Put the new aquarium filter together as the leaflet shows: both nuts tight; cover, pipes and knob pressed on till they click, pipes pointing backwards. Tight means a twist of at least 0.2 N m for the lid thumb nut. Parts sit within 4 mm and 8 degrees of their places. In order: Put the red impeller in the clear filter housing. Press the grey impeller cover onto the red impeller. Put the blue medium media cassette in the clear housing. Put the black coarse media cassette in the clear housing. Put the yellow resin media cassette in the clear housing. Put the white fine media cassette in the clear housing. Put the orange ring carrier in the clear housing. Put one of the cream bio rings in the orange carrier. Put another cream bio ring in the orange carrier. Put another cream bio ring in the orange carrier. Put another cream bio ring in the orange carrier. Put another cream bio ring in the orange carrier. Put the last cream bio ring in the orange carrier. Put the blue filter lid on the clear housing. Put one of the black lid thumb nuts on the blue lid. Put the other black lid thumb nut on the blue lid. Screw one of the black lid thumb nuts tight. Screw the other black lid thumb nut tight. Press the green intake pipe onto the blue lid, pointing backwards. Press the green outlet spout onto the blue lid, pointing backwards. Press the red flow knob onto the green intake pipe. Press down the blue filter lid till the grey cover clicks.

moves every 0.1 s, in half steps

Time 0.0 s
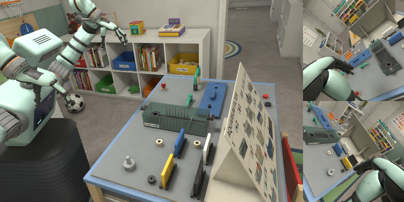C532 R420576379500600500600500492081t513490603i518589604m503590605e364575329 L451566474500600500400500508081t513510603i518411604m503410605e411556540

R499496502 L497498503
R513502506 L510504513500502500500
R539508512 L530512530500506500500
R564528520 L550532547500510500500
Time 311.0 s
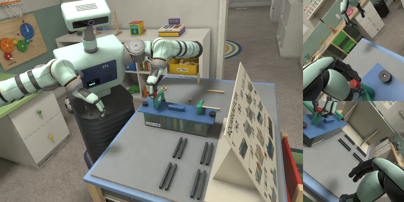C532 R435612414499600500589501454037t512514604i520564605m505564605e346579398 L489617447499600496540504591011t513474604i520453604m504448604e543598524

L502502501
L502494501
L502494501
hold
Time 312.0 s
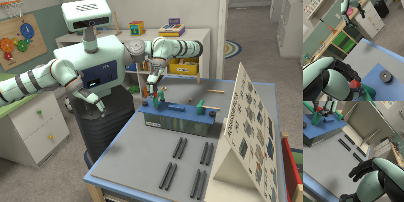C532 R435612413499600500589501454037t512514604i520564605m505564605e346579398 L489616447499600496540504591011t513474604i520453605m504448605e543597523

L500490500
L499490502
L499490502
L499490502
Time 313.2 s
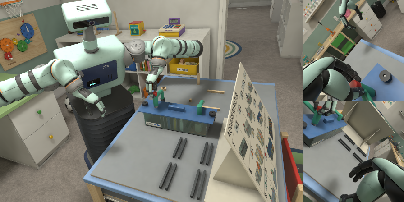C532 R435612413499600500589501454037t512514604i520564605m505564605e346579398 L489615447501600496544503590011t513474604i520453605m504448605e543597523

L499500502500500500500
hold
hold
L497498500500502500500
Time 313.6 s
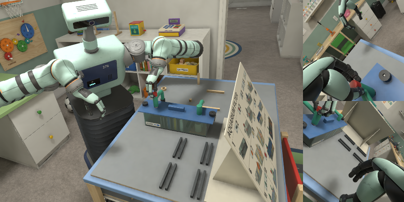C532 R435612413499600500589501454037t512514604i520564605m505564605e346579398 L489616447501600496544503590011t513474604i520453605m504448605e543597523

L497500500
L497500500
hold
L499498502
Lt501479492i498508497m500511495
hold
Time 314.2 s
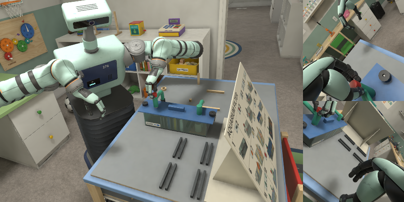C532 R435612413499600500589501454037t512514604i520564605m505564605e346579398 L489616447501600496545503589012t513474604i519452605m504448605e543597522

hold
Lt500489497i500505499m500506498
Lt501500500i501500500m500501500
Lt500501500i500499500m500499500
Lt500501500i500498500m500498500
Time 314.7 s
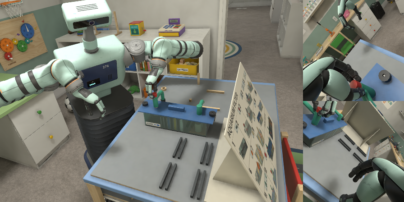C532 R435612413499600500589501454037t512514604i520564605m505564605e346579398 L489616447501600496545503589014t513476604i520452605m504447605e543597522

Lt500501500i499498500m500497500
Lt500502500i500497500m500497500
Lt500508500i500489500m500492500
Li500489500m501494500
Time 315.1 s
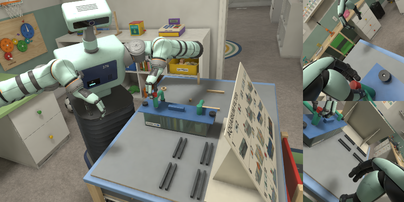C532 R435612413499600500589501454037t512514604i520564605m505564605e346579398 L489616447501600496545503589021t513479604i520447605m504443605e543598522

Li500491500
Lt500502500
Lm500499500
hold
L499492502t500499500
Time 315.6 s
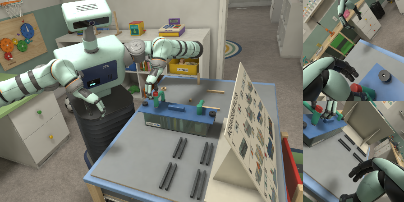C532 R435612413499600500589501454037t512514604i520564605m505564605e346579398 L489616447501600496545503589033t513484604i520438605m505438605e543598522

L500480503
L503472500504500501500
L507472498507500501500
L504478498506500502500
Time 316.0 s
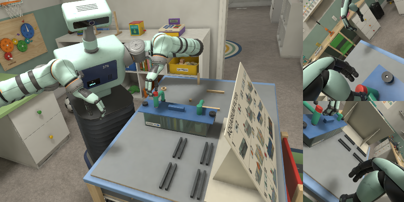C532 R435612413499600500589501454037t512514604i520564605m505564605e346579398 L489612447501600499545501589033t513483604i520438605m505438605e543594521

L503488500
hold
hold
hold
Lt500495500i500504500m500505500
